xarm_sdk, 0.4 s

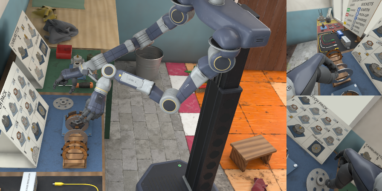R 661 -237 93, 39 -2 -92, 92 -4 40, 47, tips 15 4 124, 15 89 124, 6 44 74, -10 40 66, -21 39 60. L 614 62 143, 49 -13 -86, -18 -98 5, 0, tips 15 -40 124, 23 -52 126, 6 -52 125, -10 -40 58, -21 -40 53. Base. Camera 851 1349 1233, -30 -75 -59, -95 30 10
right.set_servo_cartesian([660.6, -237.4, 92.9, 156.7, 0.1, 87.2])
right.set_gripper_position(418)
right.move_thumb(15.4, 4.2, 123.9)
right.move_index(15.2, 89.4, 124.1)
right.move_middle(6.1, 43.6, 74.2)
right.move_ring(-9.9, 40.1, 66.0)
right.move_little(-21.4, 39.0, 59.8)
left.set_servo_cartesian([614.0, 62.4, 143.0, 177.0, -30.4, -8.8])
left.set_gripper_position(0)
left.move_thumb(14.8, -40.2, 124.3)
left.move_index(23.1, -51.7, 125.9)
left.move_middle(5.9, -52.0, 125.3)
left.move_ring(-9.5, -40.4, 58.4)
left.move_little(-21.2, -39.8, 52.7)
base.move(0.0, 0.0, 0.0)

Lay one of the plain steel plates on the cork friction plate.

right.set_servo_cartesian([660.5, -237.4, 93.0, 156.7, 0.1, 87.2])
right.set_gripper_position(422)
right.move_thumb(15.6, 4.2, 123.9)
right.move_index(15.3, 89.4, 124.1)
right.move_middle(6.1, 43.6, 73.7)
right.move_little(-21.2, 39.0, 59.9)
left.set_servo_cartesian([610.2, 47.9, 167.7, 161.7, -29.5, 5.9])
left.set_gripper_position(5)
left.move_thumb(17.1, -59.5, 116.0)
left.move_index(20.7, -41.1, 121.7)
left.move_middle(5.3, -42.5, 120.4)
left.move_ring(-10.5, -42.1, 56.2)
left.move_little(-21.4, -41.2, 50.7)
